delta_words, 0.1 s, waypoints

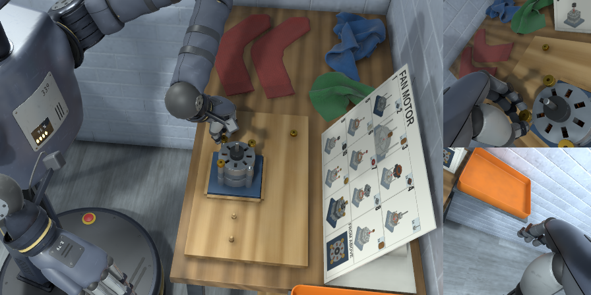R -197 772 353, 0 100 0, 92 0 -38, 96, tips 15 -12 123, 21 106 124, 4 106 125, -13 107 122, -28 104 102. L -1 926 789, 0 100 0, -58 0 -82, 6, tips 14 -35 125, 24 -62 126, 6 -49 125, -10 -42 58, -22 -41 53. Camera 1049, 0 78 63, 100 0 0

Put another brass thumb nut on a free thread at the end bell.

R right 0 L right 1 down 6 away 1 cw 16 close 6t502495499i499505499m500500500r500500501l501500501
